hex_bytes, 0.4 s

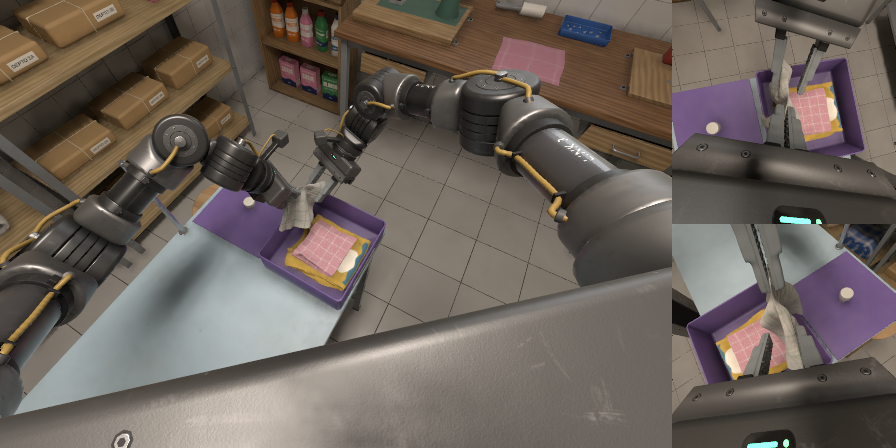R -53 619 451, -57 72 -39, -60 -5 80, 35. L -98 573 417, 39 85 35, 60 5 -80, 3. Base. Head -12 60. Camera 797, 0 87 50, 100 0 0

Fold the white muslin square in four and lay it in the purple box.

7D4823802800800800BA8800800800800800800F47800800800800800
